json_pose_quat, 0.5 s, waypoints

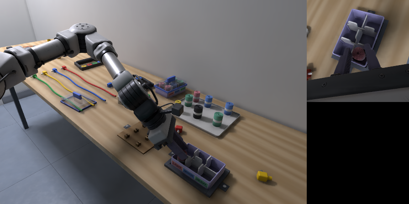R 503 -480 63, 22 -61 -76, -94 -34 1, 31. Base. Camera 67 -637 499, 74 44 -51, 52 -85 1
{"arm": {"position": [0.503, -0.480, 0.063], "rotation": [0.202, 0.768, -0.537, 0.284], "gripper": 0.031}, "base": [0.000, 0.000, 0.000]}

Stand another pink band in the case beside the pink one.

{"arm": {"position": [0.520, -0.475, 0.099], "rotation": [0.199, 0.773, -0.530, 0.285], "gripper": 0.044}}
